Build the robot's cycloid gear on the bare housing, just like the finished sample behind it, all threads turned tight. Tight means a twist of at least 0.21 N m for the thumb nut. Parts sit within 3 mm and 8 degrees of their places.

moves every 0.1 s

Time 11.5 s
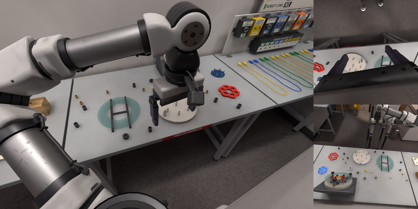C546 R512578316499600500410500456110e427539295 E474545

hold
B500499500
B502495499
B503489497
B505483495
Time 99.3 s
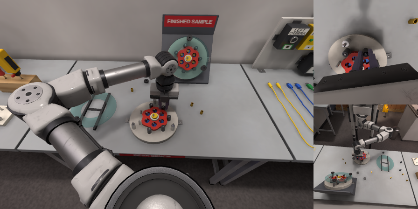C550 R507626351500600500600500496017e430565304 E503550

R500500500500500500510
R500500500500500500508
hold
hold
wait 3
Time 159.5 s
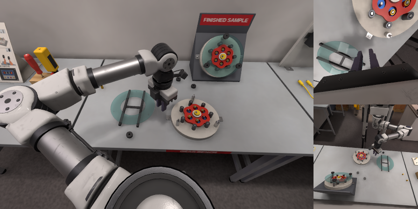C550 R504616342499600500564500423020e429562298 E503550

B495538500
B496534500
B496530500
B497525499
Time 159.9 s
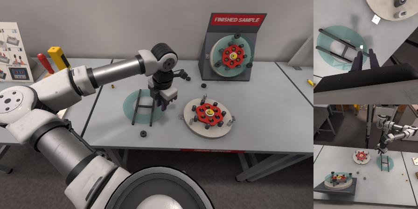C550 R504616342500600500564500423020e427562298 E503550

B497520499
B498514500
B499508500
hold
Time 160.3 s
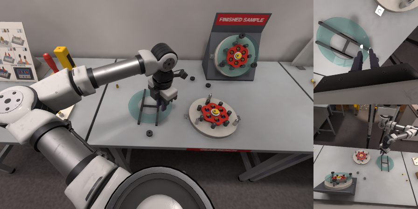C550 R505616342500600500564500423020e427562298 E503550

hold
hold
hold
hold
R494500506500501500509
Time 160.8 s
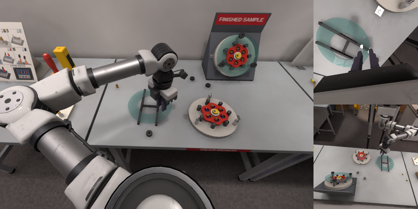C550 R504616342499600500564500423020e427562298 E503550

R486500512
R477500519500501500500
R471500524500501500500
R466500530500502500500
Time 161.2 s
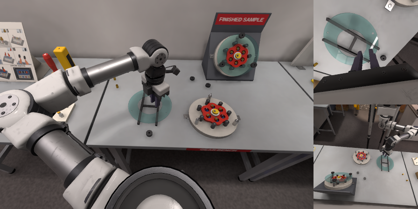C550 R496615349500600500563500422020e425563296 E503550

R462500533500502500500
R460500535
R460500535500501500500
R460500535500502500500
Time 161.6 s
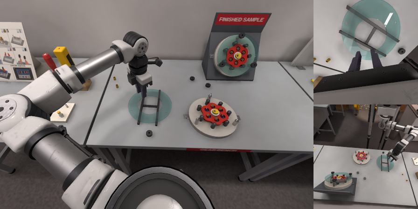C550 R480615363500600499561500421029e424565294 E503550

R460500535
R460500535501502500500
R460500535
R460501535501501501500
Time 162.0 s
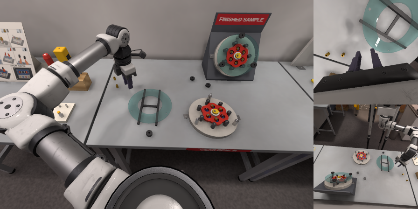C550 R466615376501600499559499419029e425565297 E503550

R461502535500501501500
R464507533500502500500
R467513529
R476520521501502501500
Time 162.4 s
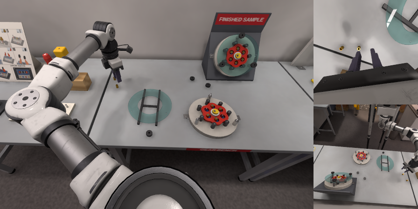C550 R450617389501600499558499418029e430567303 E503550

R486522513
R495518506
R498512502
hold
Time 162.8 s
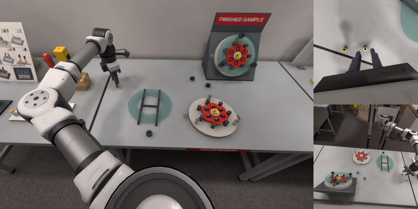C550 R445625394500600500556500417029e431570305 E503550

R500502500
hold
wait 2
R500506501
R500512502
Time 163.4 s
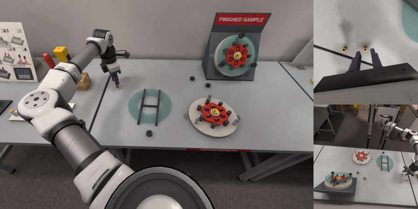C550 R445626394500600500557500418029e431571305 E503550

R500516502
R500514501
R500510500
R500506500
